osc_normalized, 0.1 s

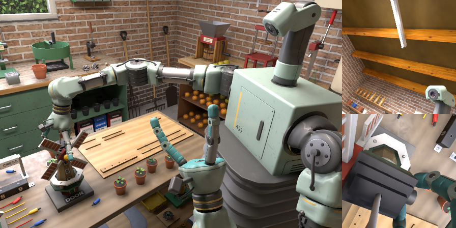R 688 -342 227, 20 7 -98, 42 -91 3, 95, tips 0 -113 127, 23 14 146, -23 14 147. L 340 116 573, 5 -56 82, -6 82 57, 142, tips 0 82 147, 71 -41 147, -71 -41 147. Base. Camera 521 515 813, -28 -83 -48, -96 29 5

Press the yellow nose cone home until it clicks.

[0.000, 0.000, 0.000, 0.000, 0.000, 0.000, -0.32, 0.000, 0.000, 0.000, -0.006, -0.009, 0.007, 0.001, -0.008, 0.000, 0.000, 0.000, 0.000, 0.000, 0.000, 0.000, -1.00, 0.000, 0.000, 0.000, 0.000, 0.000, 0.000, 0.000, 0.000, 0.000, 0.000, 0.000, 0.000]
